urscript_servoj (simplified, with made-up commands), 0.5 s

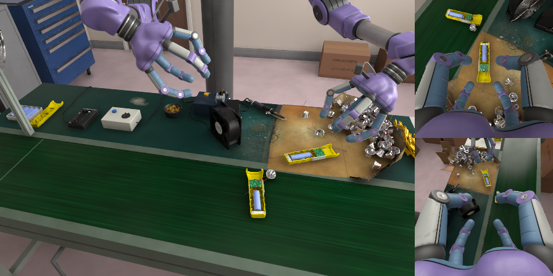R joints 52 -1 60 101 -135 114, 726 -54 300, -4 74 -67, 69 -46 -56, 81, tips 0 -50 179, 50 0 179, 0 50 179, -50 0 179. L joints 41 24 49 97 -113 83, 713 358 116, 17 -64 -75, -55 -69 47, 81, tips 0 50 179, 50 0 179, 0 -50 179, -50 0 179. Camera 1428 19 661, -77 -6 -63, -3 100 -5
right: servoj([0.9088, -0.0097, 1.0439, 1.7561, -2.3514, 1.9814])
right: rq_move(150)
right: set_thumb([0.000, -0.050, 0.179])
right: set_index([0.050, 0.000, 0.179])
right: set_middle([0.000, 0.050, 0.179])
right: set_ring([-0.050, 0.000, 0.179])
left: servoj([0.7135, 0.4253, 0.8594, 1.6953, -1.9776, 1.4479])
left: rq_move(149)
left: set_thumb([0.000, 0.050, 0.179])
left: set_index([0.050, 0.000, 0.179])
left: set_middle([0.000, -0.050, 0.179])
left: set_ring([-0.050, 0.000, 0.179])

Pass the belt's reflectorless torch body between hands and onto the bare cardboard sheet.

right: servoj([0.9088, -0.0101, 1.0442, 1.7553, -2.3517, 1.9816])
right: rq_move(149)
right: set_middle([0.000, 0.051, 0.179])
left: servoj([0.7247, 0.4590, 0.8710, 1.7527, -2.0335, 1.4844])
left: rq_move(150)
